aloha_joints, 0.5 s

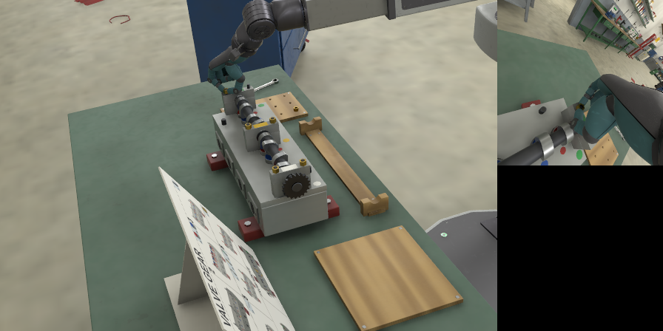R joints 11 86 162 -27 -60 50, 758 -201 144, 0 1 -100, 61 -79 -1, 0, tips 18 36 104, 19 59 104, 7 32 73, -8 28 67, -17 31 57. Torso joints 711. Base. Camera 1052 1185 850, -19 -81 -55, -95 30 -12
[0.196, 1.507, 0.162, -0.464, -1.043, 0.865, 0.00, 0.018, 0.036, 0.104, 0.019, 0.059, 0.104, 0.007, 0.032, 0.073, -0.008, 0.028, 0.067, -0.017, 0.031, 0.057, 0.711, 0.000, 0.000, 0.000]

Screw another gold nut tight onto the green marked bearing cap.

[0.121, 1.514, 0.265, -0.624, -1.692, 1.842, 0.00, 0.018, 0.041, 0.101, 0.021, 0.052, 0.100, 0.007, 0.033, 0.070, -0.008, 0.029, 0.063, -0.016, 0.031, 0.057, 0.711, 0.000, 0.000, 0.000]
